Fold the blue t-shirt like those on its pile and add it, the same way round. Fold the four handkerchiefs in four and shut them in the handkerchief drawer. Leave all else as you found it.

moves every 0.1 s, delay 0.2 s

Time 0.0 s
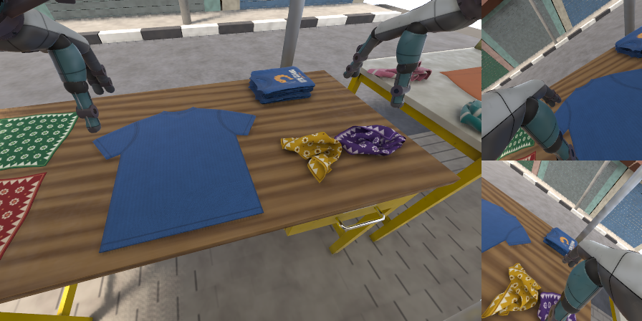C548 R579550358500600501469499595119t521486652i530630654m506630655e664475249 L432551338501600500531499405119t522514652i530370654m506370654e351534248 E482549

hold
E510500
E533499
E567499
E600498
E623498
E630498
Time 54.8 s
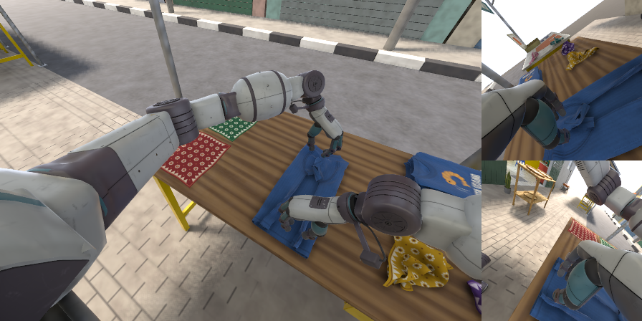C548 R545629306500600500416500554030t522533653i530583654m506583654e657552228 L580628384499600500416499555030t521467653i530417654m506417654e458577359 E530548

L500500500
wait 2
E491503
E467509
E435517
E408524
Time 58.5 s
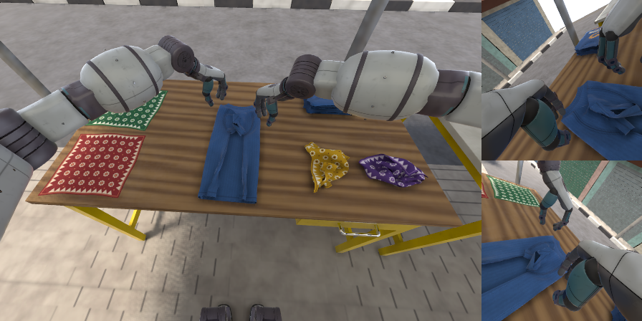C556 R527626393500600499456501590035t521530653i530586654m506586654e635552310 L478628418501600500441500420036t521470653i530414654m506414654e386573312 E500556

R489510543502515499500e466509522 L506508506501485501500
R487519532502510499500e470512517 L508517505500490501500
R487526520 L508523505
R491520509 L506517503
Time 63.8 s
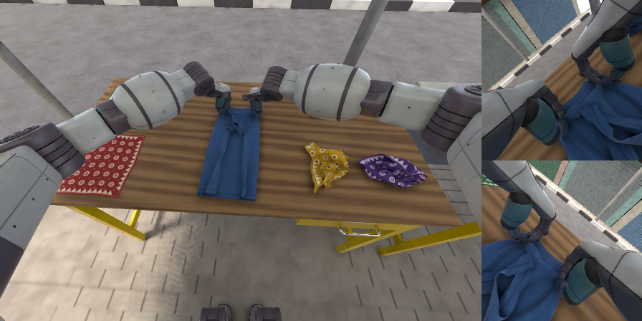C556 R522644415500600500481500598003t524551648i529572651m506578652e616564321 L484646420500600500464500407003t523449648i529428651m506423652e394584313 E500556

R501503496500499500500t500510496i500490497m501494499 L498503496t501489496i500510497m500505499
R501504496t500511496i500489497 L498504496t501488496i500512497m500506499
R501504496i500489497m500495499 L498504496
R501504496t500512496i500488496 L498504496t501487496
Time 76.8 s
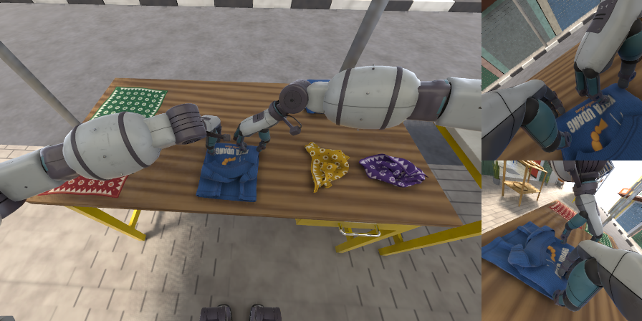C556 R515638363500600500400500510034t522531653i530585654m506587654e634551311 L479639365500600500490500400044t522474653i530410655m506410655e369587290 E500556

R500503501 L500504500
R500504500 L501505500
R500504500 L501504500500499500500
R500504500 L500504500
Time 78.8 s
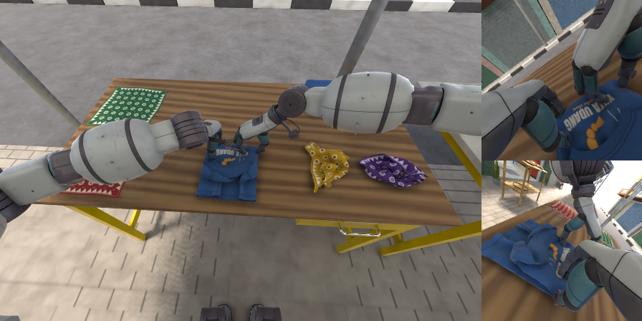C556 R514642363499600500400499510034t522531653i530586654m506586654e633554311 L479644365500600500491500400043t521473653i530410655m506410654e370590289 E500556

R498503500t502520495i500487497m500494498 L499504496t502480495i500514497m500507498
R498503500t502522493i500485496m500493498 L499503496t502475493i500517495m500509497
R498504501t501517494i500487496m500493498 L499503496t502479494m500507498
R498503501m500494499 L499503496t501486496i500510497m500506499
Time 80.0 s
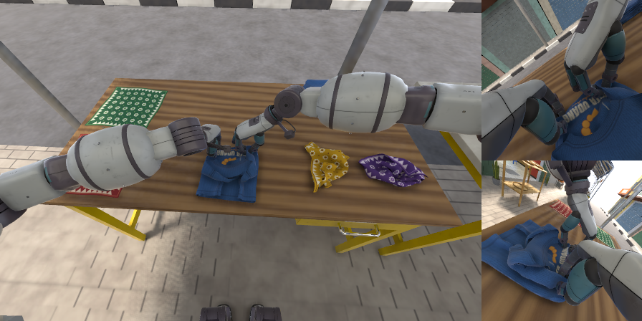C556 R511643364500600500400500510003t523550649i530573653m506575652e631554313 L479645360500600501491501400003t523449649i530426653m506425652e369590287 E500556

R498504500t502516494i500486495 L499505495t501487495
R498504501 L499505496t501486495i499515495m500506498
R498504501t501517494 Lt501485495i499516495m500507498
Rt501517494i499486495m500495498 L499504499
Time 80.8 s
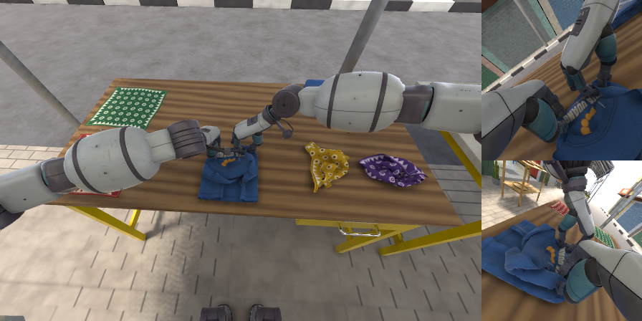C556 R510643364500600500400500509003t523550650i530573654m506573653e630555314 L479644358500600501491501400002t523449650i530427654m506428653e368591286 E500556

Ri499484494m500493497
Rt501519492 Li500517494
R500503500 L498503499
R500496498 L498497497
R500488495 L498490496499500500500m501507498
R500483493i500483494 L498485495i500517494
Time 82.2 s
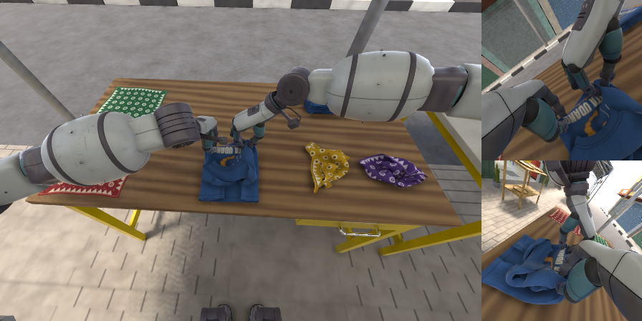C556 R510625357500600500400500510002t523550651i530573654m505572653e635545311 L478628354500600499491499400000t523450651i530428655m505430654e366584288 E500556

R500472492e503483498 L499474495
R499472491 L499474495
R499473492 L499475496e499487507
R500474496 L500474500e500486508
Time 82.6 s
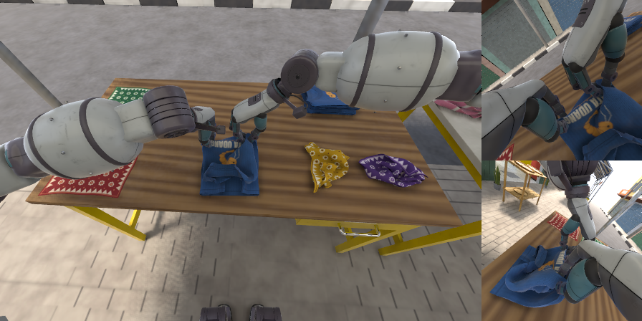C556 R510613354500600500400500510002t523550651i530573654m506572654e637539310 L477617352500600500491500400000t523450651i530428655m506430654e365580290 E500556

R500474501 L500475503e502487509
R500475503 L500477505
R500475503 L500477505
R500475502 L500475505
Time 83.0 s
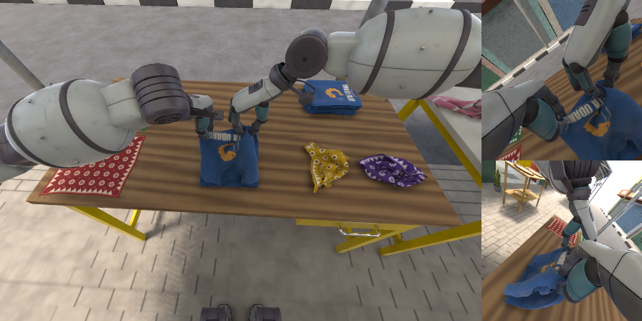C556 R510602352500600500400500510002t523550651i530573654m506572654e638534309 L477606352500600500491500400000t523450651i529428655m506430654e365575293 E500556

R500475502 L500476504
R500475502e499485500 L500476504
R499475502e499485500 L500476505
R499475502 L500476505
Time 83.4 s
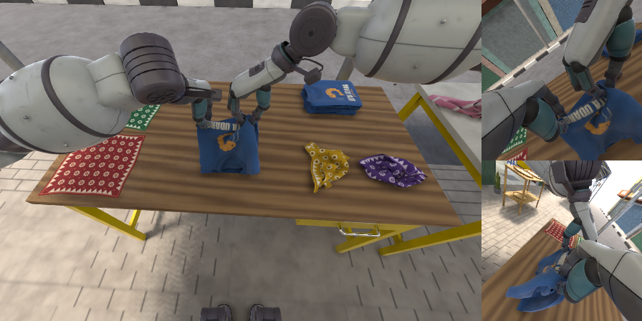C556 R510591353500600500400500510002t523550651i530573654m506572654e639530308 L477597353500600499491499400000t523450651i529428655m506430654e366571296 E500556

R500475503 L500476505
R501475505 L500476506
R501476507 L500476508e504486510
R500476508e496488502 L501477508
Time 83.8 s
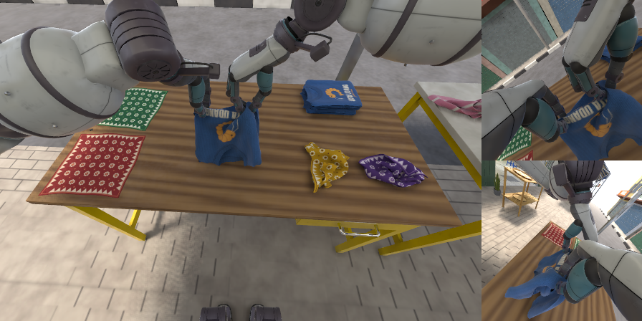C556 R510581354500600500400500510002t523550651i530573654m506572654e638525308 L477586355500600499491499400000t523450651i529428655m506430654e368567299 E500556

R500477508 L501476508
R501476508 L501476508
R501480507 L500479507
R501487505 L501487504
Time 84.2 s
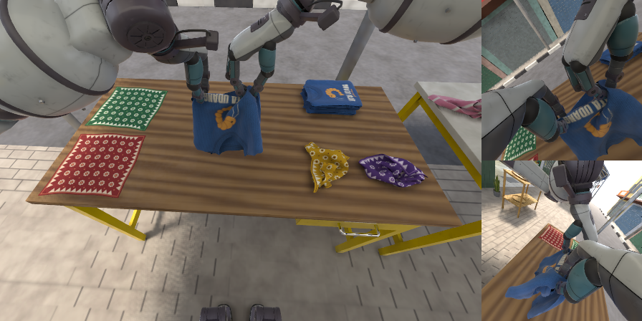C556 R510571357500600500400500509002t523550651i530573654m506572654e637521309 L477576359500600499491499400000t523450651i529428655m506430654e370561303 E500556

L500495502
R500500500
hold
hold
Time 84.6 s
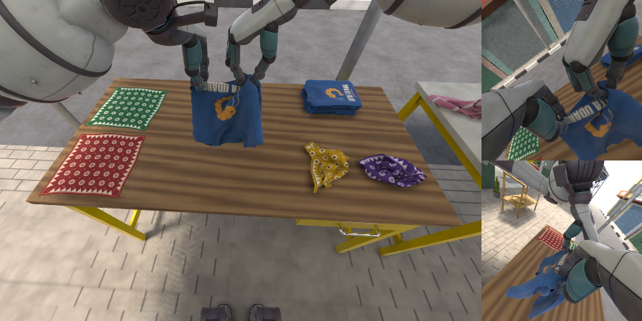C556 R510565359500600500400500509002t523550651i530573654m506572654e636519309 L478571361500600499491499400000t523450651i529428655m506430654e371559306 E500556

hold
hold
hold
hold
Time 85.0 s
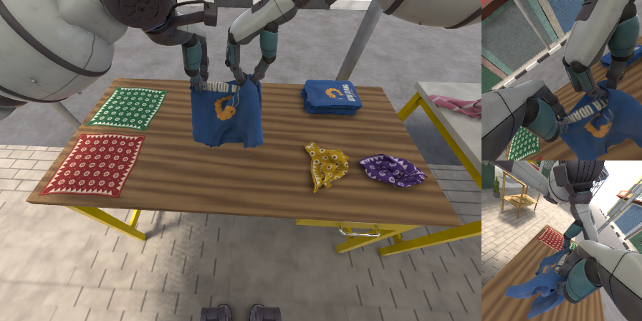C556 R510565359500600500400500509002t523550651i530573654m506572654e636519310 L477571361500600499491499400000t523450651i529428655m506430654e371559306 E500556

hold
hold
hold
hold
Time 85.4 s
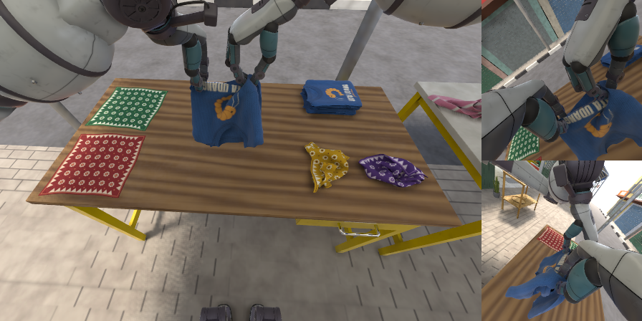C556 R510565359500600500400500509002t523550651i530573654m506572654e636519309 L477571361500600499491499400000t523450651i529428655m506430654e371559306 E500556

hold
hold
hold
hold
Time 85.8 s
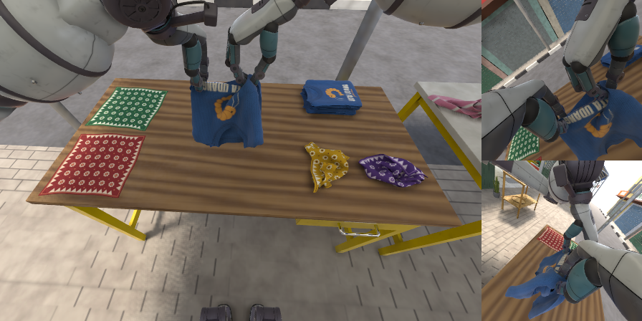C556 R510565359500600500400500509002t523550651i530573654m506572654e636519309 L477571361500600499491499400000t523450651i529428655m506430654e371559306 E500556

hold
hold
hold
hold
hold
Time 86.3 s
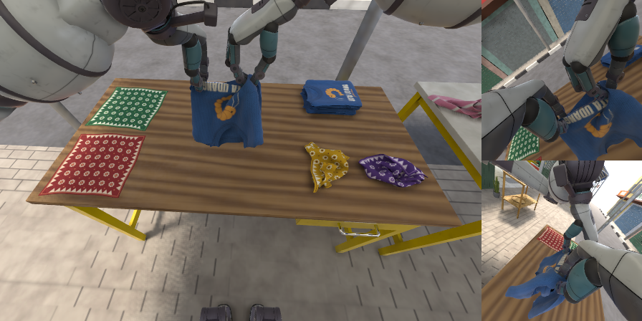C556 R510565359500600500400500510002t523550651i530573654m506572654e636519309 L477571361500600499491499400000t523450651i529428655m506430654e371559306 E500556

R499497501497501500500 L500497503498502501500
R499494502493503501500 L500494506496504501500
R498493503491504501500 L499493508496505501500
R498494503490504502500e495498504 L499494508496505500500
R498494503490505502500 L499493507496504500500m500507497
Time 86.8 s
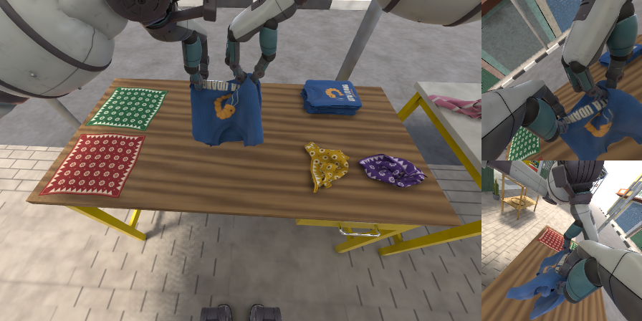C556 R510564359499600495401500511002t523550651i530573654m506572654e635519310 L477569362499600496488496401000t523450651i529428655m506430654e372558307 E500556

R498493502491505502500 L499493507495504501500
R499493502491504501500 L499493507495504501500
R499494502491504501500 L499493507496505501500t501479492m501507497
R499494503490505502500 L499493508496505501500
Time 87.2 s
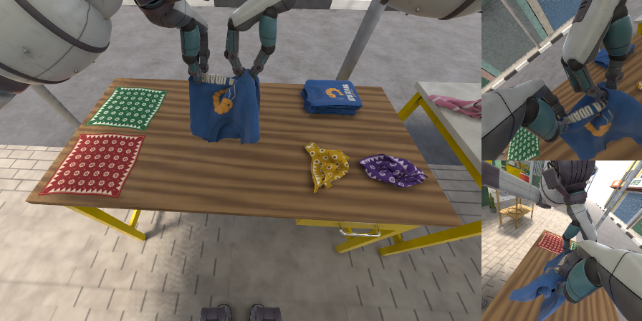C556 R509561359496598482402499518002t523550651i530573654m506572654e634519312 L477567364498599490482490402000t523450651i529428655m506430654e373556308 E500556

R498494502491504502500 L500493507496504501500
R499496501494502501500 L500496504i500519493m500508497
R500499500498501500500 L500498501499501500500t501479491
hold
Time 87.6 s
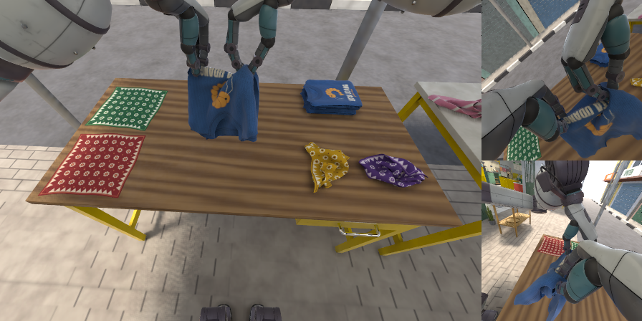C556 R508558360492595469403500524002t523550651i530573654m506572654e632520313 L477564367496599484475483404000t523450652i529428655m506430654e376554311 E500556

Lt501478491m501508496
L500500500
Li498519492
hold
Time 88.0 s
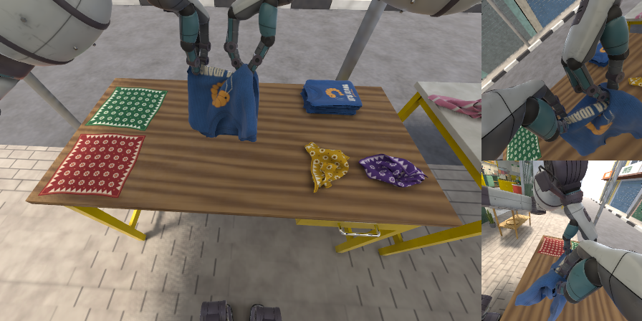C556 R508558360492594467403500525002t523550651i530573654m506572654e632520313 L477563367495598483475483405000t524450652i531429655m506431654e376554311 E500556

B501497499
B503493497
B504489495
B506485493
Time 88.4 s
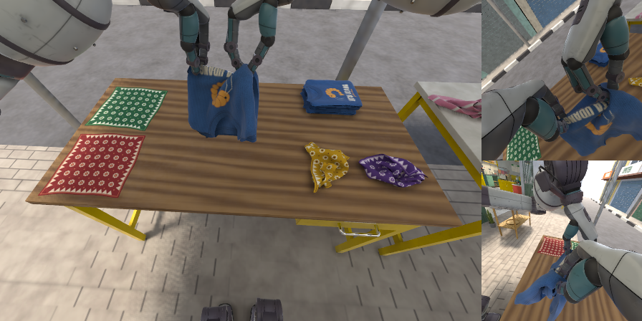C556 R508558360492594467403500525002t523550651i530573654m506572654e632520313 L477563367496598483475483405000t523450652i528429655m506431654e376554311 E500556

B507481491
B509478490
B510475489
B511471487
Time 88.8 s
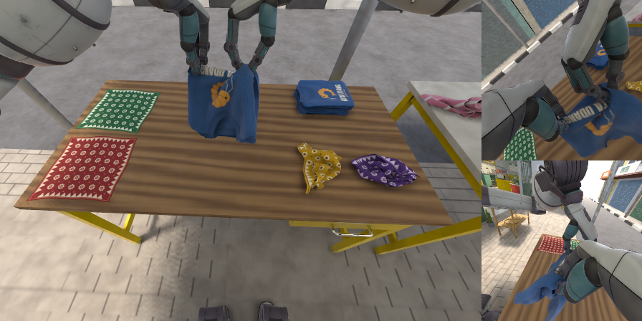C556 R508558360492594467403500525002t523550651i530573654m506572654e632520313 L477563367496598483475483405000t523450652i528429655m506431654e376554311 E500556

B512468485
B513466484
B514464484
B515463483
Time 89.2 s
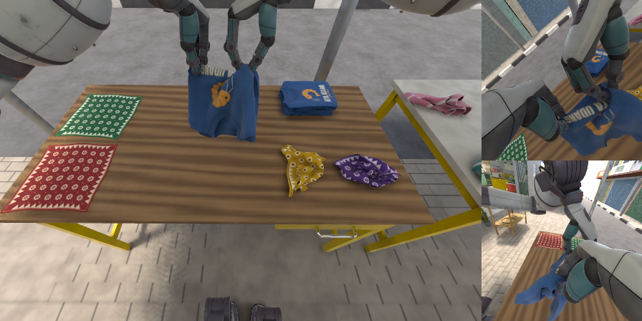C556 R508558360492594467403500525002t523550651i530573654m506572654e632520313 L477563367496598483475483405000t523450652i528429655m506431654e376554311 E500556

B515461482
B515460482
B515460482
B515460482
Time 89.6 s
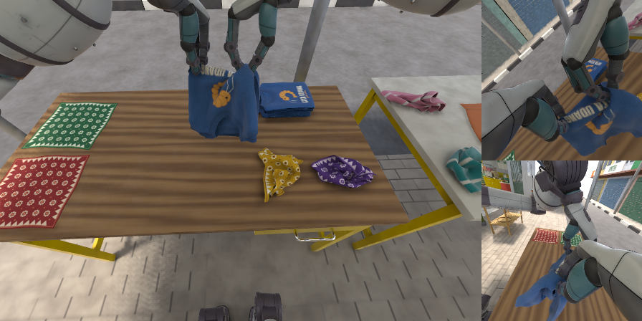C556 R508558360492594467403500525002t522550651i530573654m506572654e632520313 L477563367496598483475483405000t523450652i528429655m506431654e376554311 E500556

B515460481
B515461482
B515462483
B514464483
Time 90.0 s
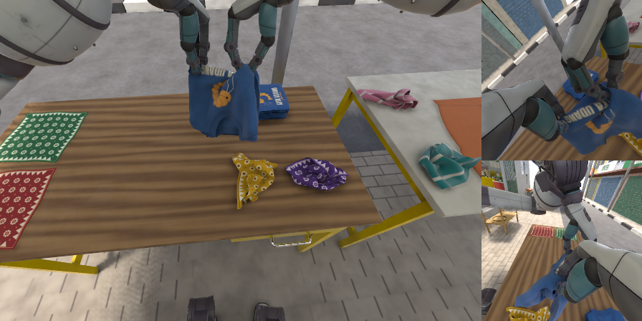C556 R508558360492594467403500525002t522550651i531573654m506572654e632520313 L477563367495598483475483405000t523450652i528429655m506431654e376554311 E500556

B513466484
B512468485
B512471487
B511474488
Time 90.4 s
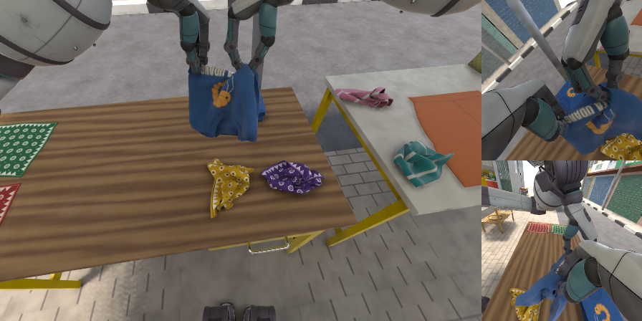C556 R508558360492594467403500525002t522550651i531573654m506572654e632520313 L477563367495598483475482405000t523450652i528429655m506431654e376554311 E500556

B509477490
B507480491
B506484493
B505489494
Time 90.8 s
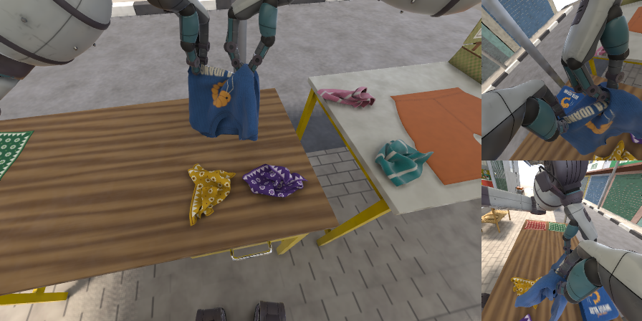C556 R508558360492594467403500525002t522550651i531573654m506573654e632520313 L476563367495598483475482405000t523450652i528429655m506431654e375554311 E500556

B503493496
hold
hold
R498499499
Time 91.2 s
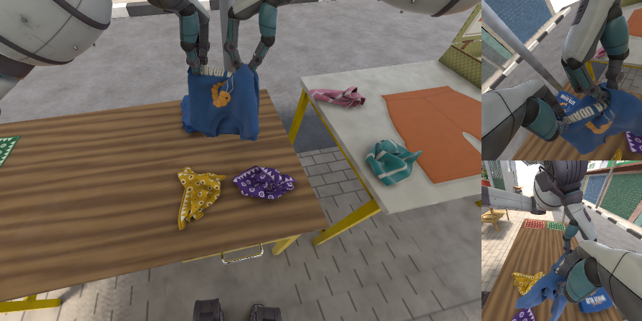C556 R508558360492594467403500525002t522550651i531573654m506573654e631520313 L476563367495598483475483405000t523450652i528429655m506431654e375554311 E500556

hold
hold
hold
hold
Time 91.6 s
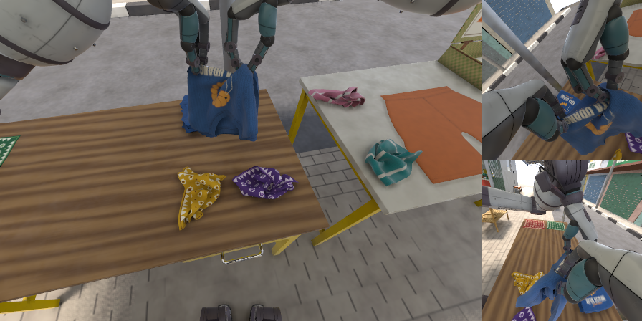C556 R508558360492594467403500525002t522550651i531573654m506573654e632520313 L477563368496598483475483405000t523450652i528429655m506431654e376554311 E500556

hold
hold
hold
hold
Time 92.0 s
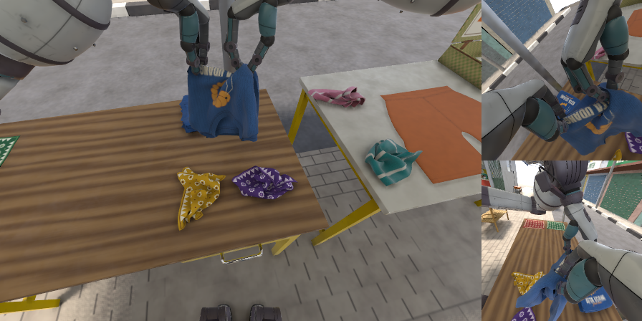C556 R508558360492594467403500525002t522550651i531573654m506573654e632520313 L477563367495598483475483405000t523450652i528429655m506431654e376554311 E500556

hold
hold
hold
hold
